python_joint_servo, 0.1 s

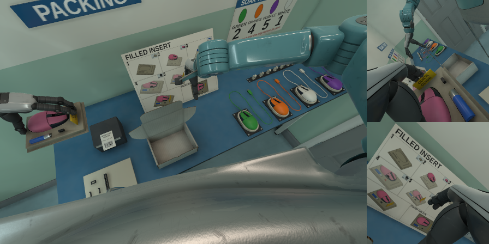R joints 80 39 -97 115 -143 75 -94, 469 -133 242, 0 0 -100, 100 0 0, 96, tips 15 -12 123, 21 106 124, 4 106 125. L joints 18 54 -4 103 99 -88 -59, 385 310 291, 2 -15 -99, -18 97 -15, 96, tips 17 28 114, 23 -116 118, 5 -115 121. Torso joints 448. Base. Head -13 62. Camera 92 -14 686, 46 -10 -88, -22 -97 0
right.servo_j([1.388, 0.685, -1.690, 2.008, -2.495, 1.314, -1.646])
right.gripper.move(0.096)
right.move_thumb(0.015, -0.012, 0.123)
right.move_index(0.021, 0.106, 0.124)
right.move_middle(0.004, 0.106, 0.125)
left.servo_j([0.322, 0.949, -0.070, 1.806, 1.727, -1.535, -1.022])
left.gripper.move(0.096)
left.move_thumb(0.017, 0.028, 0.114)
left.move_index(0.023, -0.116, 0.118)
left.move_middle(0.005, -0.115, 0.121)
torso.move(0.448)
base.move(0.000, 0.000, 0.000)
head.move(-0.224, 1.082)

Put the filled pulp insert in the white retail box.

right.servo_j([1.388, 0.685, -1.691, 2.008, -2.496, 1.314, -1.645])
left.servo_j([0.158, 0.946, -0.033, 2.031, 1.675, -1.431, -0.905])
left.move_thumb(0.014, 0.011, 0.121)
left.move_index(0.022, -0.083, 0.125)
left.move_middle(0.005, -0.093, 0.124)
